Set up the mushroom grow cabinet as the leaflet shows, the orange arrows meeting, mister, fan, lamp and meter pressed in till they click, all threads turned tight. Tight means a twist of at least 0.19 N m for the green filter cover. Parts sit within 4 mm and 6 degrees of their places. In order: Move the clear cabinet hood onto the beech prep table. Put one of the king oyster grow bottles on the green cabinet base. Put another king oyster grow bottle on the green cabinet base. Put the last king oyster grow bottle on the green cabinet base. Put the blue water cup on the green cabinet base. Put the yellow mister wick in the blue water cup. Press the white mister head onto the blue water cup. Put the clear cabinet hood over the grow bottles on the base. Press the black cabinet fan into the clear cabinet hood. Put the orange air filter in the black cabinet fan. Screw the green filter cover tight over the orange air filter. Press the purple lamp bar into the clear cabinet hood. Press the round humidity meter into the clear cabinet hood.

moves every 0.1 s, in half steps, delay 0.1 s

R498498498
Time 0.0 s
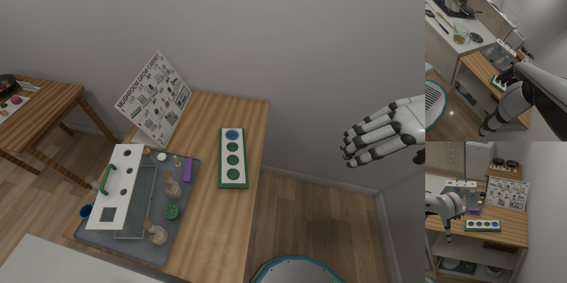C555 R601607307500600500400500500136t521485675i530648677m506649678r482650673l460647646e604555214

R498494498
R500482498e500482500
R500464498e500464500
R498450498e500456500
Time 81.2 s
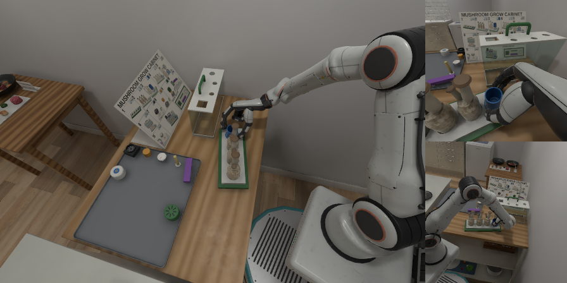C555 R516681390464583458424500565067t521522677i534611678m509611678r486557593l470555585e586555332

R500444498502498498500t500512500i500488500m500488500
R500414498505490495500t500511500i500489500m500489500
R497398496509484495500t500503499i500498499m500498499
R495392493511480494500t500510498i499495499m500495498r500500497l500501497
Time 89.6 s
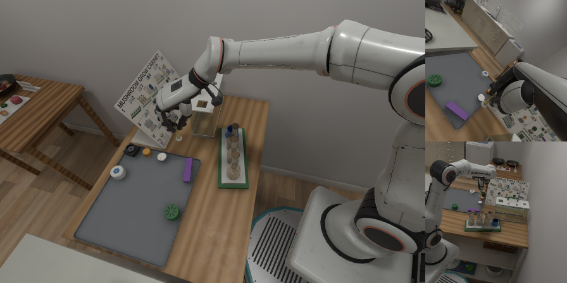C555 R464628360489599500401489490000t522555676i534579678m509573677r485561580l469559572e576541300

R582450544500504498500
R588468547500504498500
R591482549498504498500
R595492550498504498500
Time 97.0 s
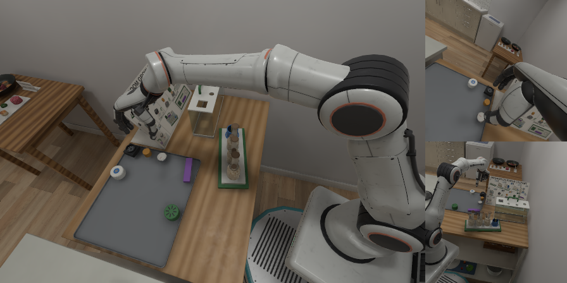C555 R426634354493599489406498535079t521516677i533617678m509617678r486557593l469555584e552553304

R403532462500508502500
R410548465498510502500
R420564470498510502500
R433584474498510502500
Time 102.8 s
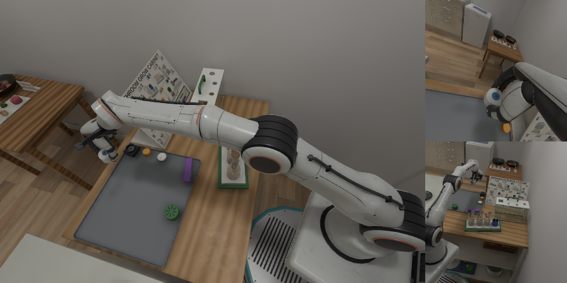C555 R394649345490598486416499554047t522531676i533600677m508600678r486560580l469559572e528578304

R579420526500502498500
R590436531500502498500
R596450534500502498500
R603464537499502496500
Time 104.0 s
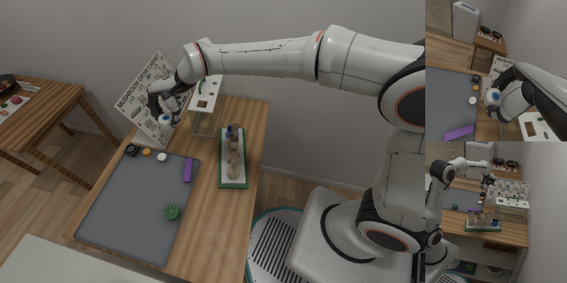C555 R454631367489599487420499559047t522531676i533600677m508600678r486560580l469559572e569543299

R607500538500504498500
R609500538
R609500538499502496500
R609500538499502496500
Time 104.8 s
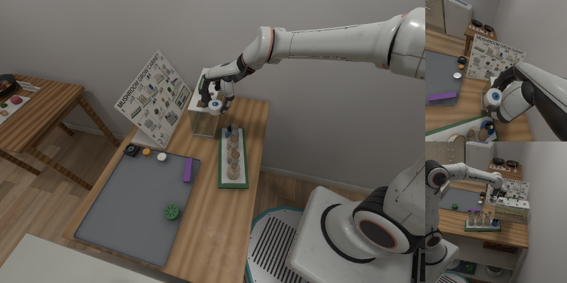C555 R500633384488599488422498563047t522531676i533600677m508600678r486560580l469559572e589536293

R579568528499502496500
R558586521500504498500
R536592513
R519584505500502498500
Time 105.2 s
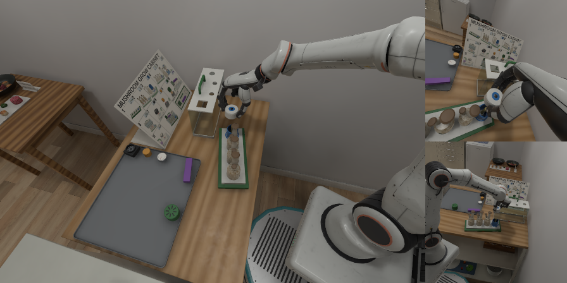C555 R515648389489599488424499565047t522531676i533600677m508600678r486560580l469559572e590537297

R508562501
R504534499
hold
Rt500518497i499491499m501489497r500501499
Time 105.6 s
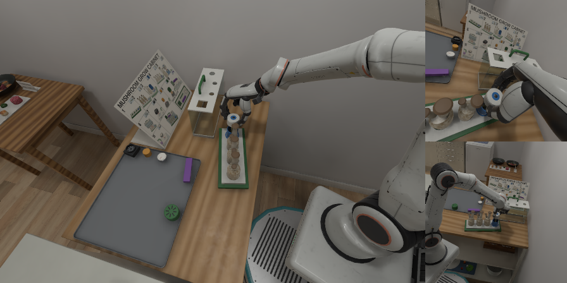C555 R516660390489599487424500565047t522531676i533600677m508600678r486560580l469559572e588539303

hold
R502498498
hold
R499498496
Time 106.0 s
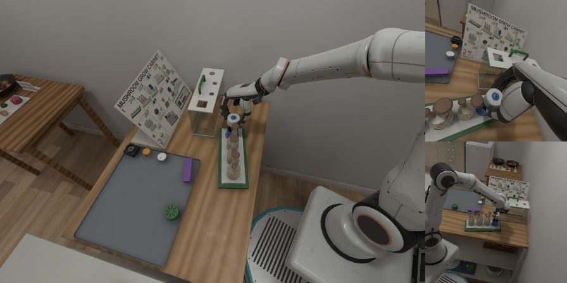C555 R516660390489599488424500565048t521531677i534599678m510600678r486561580l469559572e588539303

hold
R499500496
hold
R502498498t502519496m499490497
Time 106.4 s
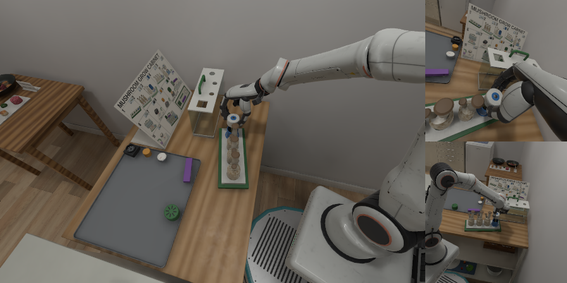C555 R516660389489599488424500565048t521531677i534599678m510600678r486561580l469559572e588539303

hold
R502502500
R500510500
R500516500
R500518500
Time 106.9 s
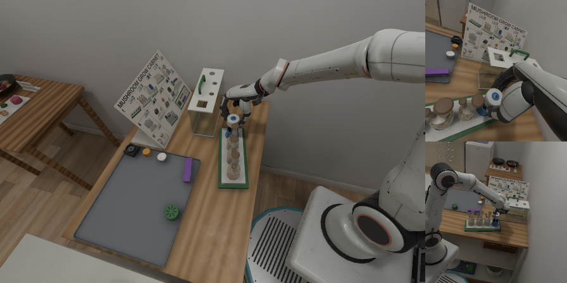C555 R516661389489599488424500565047t521531677i534600678m509600678r486561580l469559572e587539303

R500518500
R502518498
R502516498
R502518498
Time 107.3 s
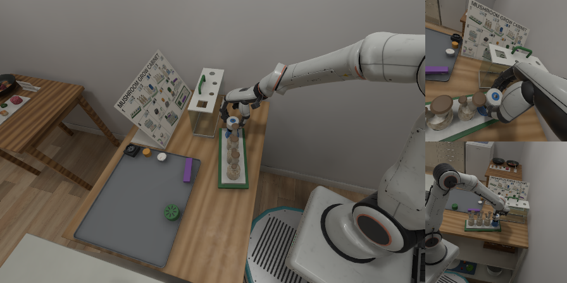C555 R516665390490599487424500565047t521531677i534600678m509600678r486561580l469559572e586540306

R502518500
R502518500t503519496
R502512500
hold
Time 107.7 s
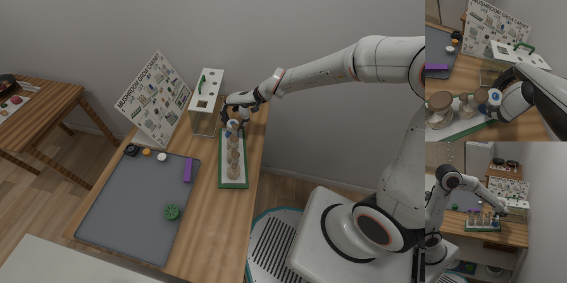C555 R516669390490599487424500565047t521531677i534600678m509600678r486561580l469559572e585541308

R500498498
hold
hold
R502504498t502523495i498490497m500488496
R502512498t503534491i498484496m500483494
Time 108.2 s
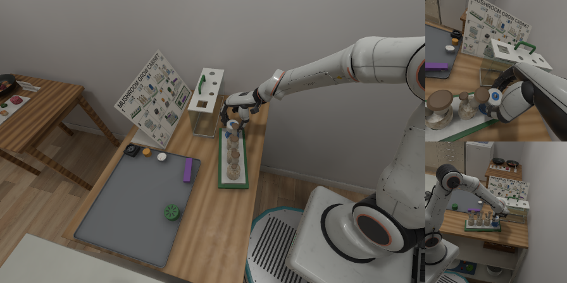C555 R516670390490599488424500565047t522531677i534600678m509600678r486561580l469559572e585541308

R502516500t503536490i498483495m499482493
R502520498t503537490i498483496m499482494
hold
R502518498
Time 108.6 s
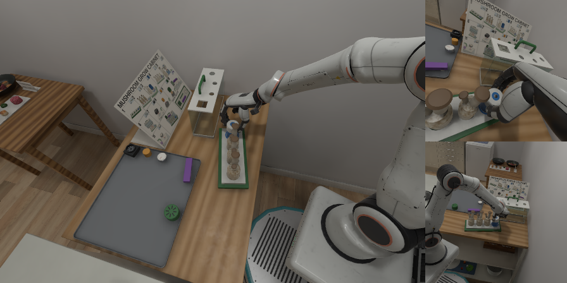C555 R516671390489599488424500565046t522531676i533599677m509599677r486561580l469559572e585541309

hold
hold
R500508498t501519496i499492498m500491497
R500502498t499500500i500499500m500499500
R502500498t500499500i500501500m500501500
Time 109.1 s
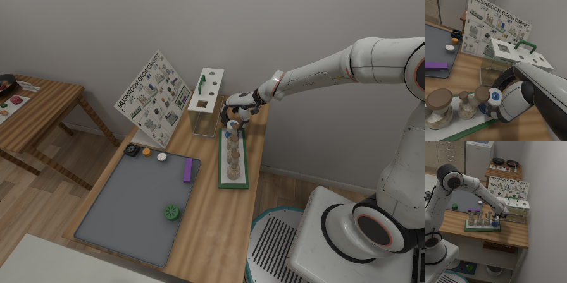C555 R516671390489599488424500565047t522530677i533599677m509599677r486561580l469559572e585541309

Rt500499500i500502500m500502500
Rt500499500i500502500m500502500
Rt500498500i500502500m500502500
Rt500493500i500508500m500508500r500500504l501498504
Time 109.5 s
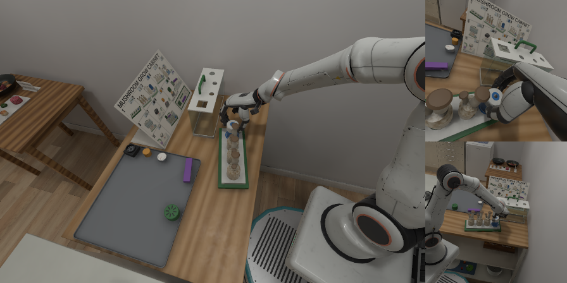C555 R516671390490599488424500565053t522528677i534602678m509602677r486561580l469559572e585541309

Rt499495500m500508500r500499506l500498505
Rr500495507l501498509
Rr500497508l501498506
Rr500501505l500500504
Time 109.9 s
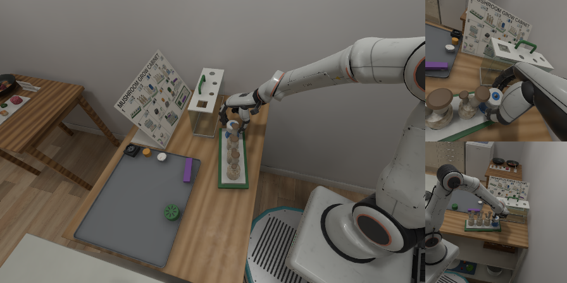C555 R516671390490599487424500565065t521523677i534609678m509610677r486557588l469556580e585541309

Rr500501505l500500502
Rr500500503l500500503
Ri500501501m500501501r500499502l501500502
R500482498502500500500t500494500i500507501m500507501r500499502l501500502
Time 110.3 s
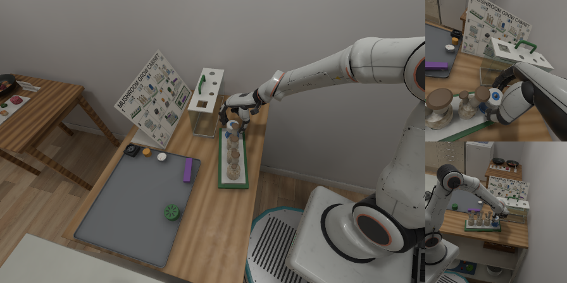C555 R516671390490599488424500565066t521523677i534610678m509610678r486557593l469556584e585541309

R500456498502498500500t500488500i500512500m500512500l501499501
R498428500502494500500t500484500i500516500m500516500
R496406503504486499500t500482500i500517500m500517500
R491398507506480499500t500482500i500517500m500517500
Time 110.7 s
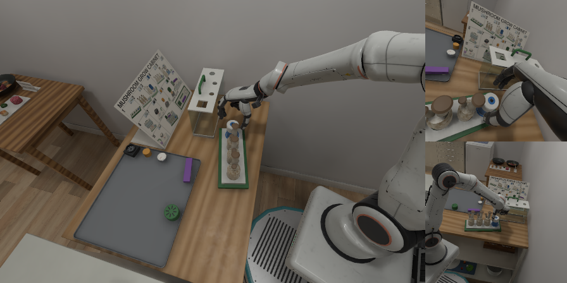C555 R515660390490599489422499563093t521509677i534624678m509624678r486557594l470555585e587539304

R482396517506478499500t500482500i500512501m500517500
R472402527506478499500t500484499i500512500m500517500
R461406536506478499500t500490498i500509499
R451420546506478499500i500509498
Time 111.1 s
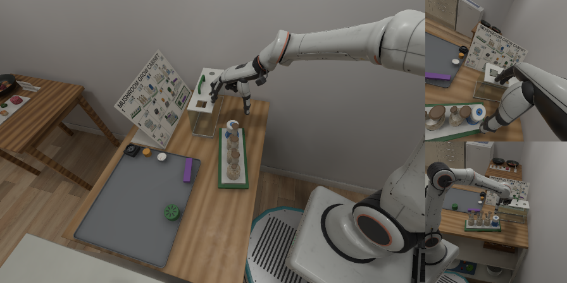C555 R511639395492599493413496549135t521488676i534643679m509646678r486557594l470555585e589538300

R440436556506480501500
R433454563506480501500i500503499
R428466568507480503500
R428480568509480503500
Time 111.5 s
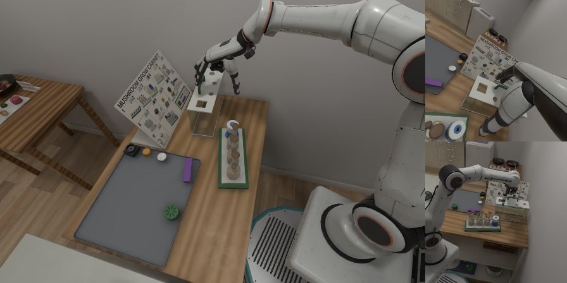C555 R495625409493600497406495532136t521484675i534648677m509649678r486557594l470555585e580545315

R429490566509480503500
R438494558507484505500
R451498548507488505500
R470498529505492505500
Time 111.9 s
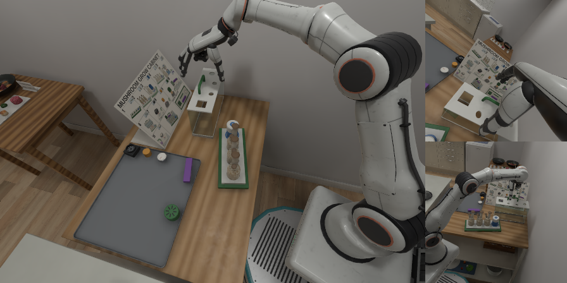C555 R481624422493600500402493520136t521484675i534648677m509649678r486557594l470555585e570559330

R487498510
hold
hold
R502500498
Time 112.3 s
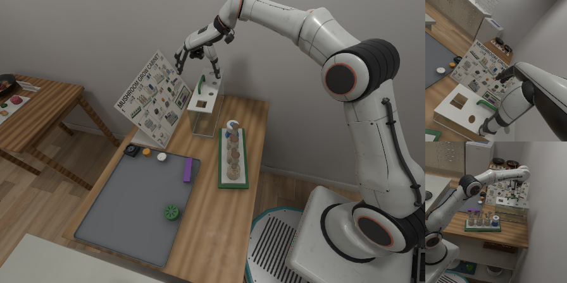C555 R480624424491600501402491518136t521484675i534648677m509649678r486557594l470555585e569561332

hold
Ri499500500r500499504
Ri498500500m499500499r499500527l502495512
Ri497500500m498500499r496530566l500508547
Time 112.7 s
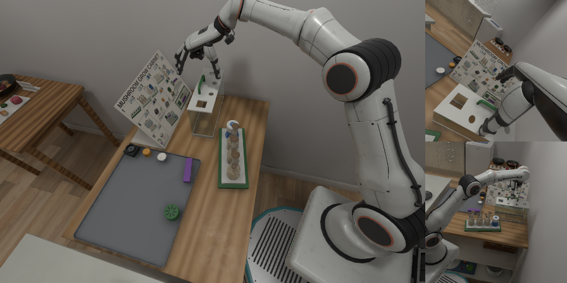C555 R480624424491600501402491518136t521484675i533649677m509649678r486556597l470555585e569561332

Ri497500500m497500500r493575573l494549568
Rr498581549l487589548
Rr500557513l491580515
Rr502523498l496542494
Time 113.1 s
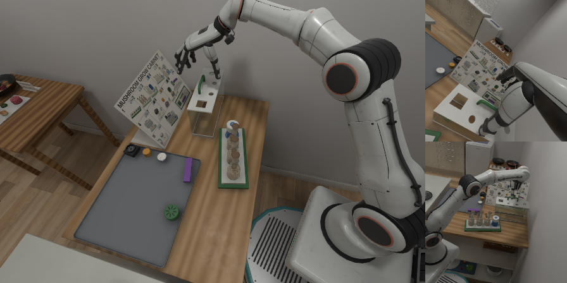C555 R479624424491600501402491518136t521484675i530649677m506649678r481630675l462619655e569561332

Rr500515498l501512495
Rl500507496
hold
hold
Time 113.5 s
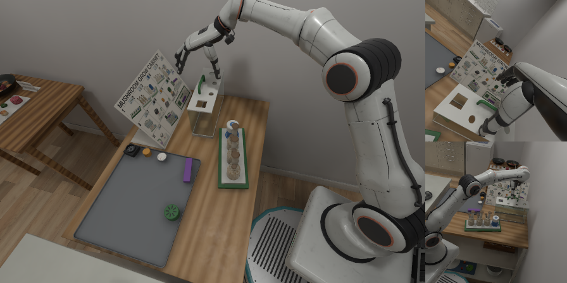C555 R480624424491600501402491518136t521484675i530649677m506649678r482649673l461643648e569561332

Rl499504498
hold
hold
hold
hold
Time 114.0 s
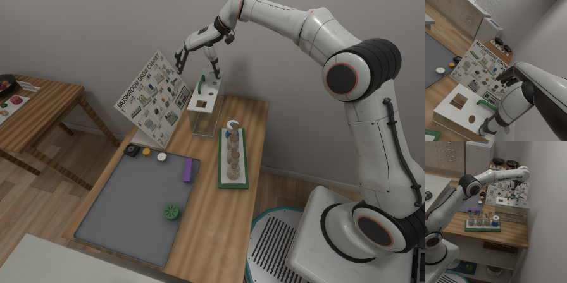C555 R480624424491600501402491518136t521484675i530649677m506649678r482650673l460647646e569561332

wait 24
R502502500
R509520503
R518544509502502500500
R527568516
R531582517500502500500
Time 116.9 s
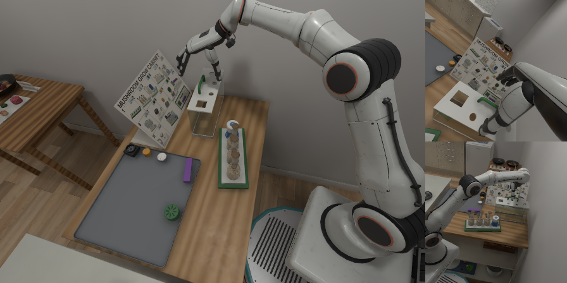C555 R481629425491600502402491519136t521484675i530649677m506649678r482650673l460647646e570561332

R529584516500504500500
R520574509
R510554502
R504538499
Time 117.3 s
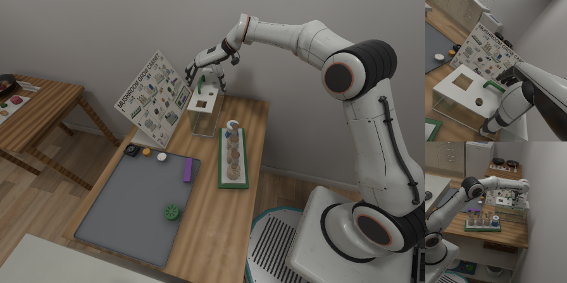C555 R487648429491600502403491521136t521484675i530649677m506649678r482650673l460647646e571564336

R502518498
R502506498
hold
hold
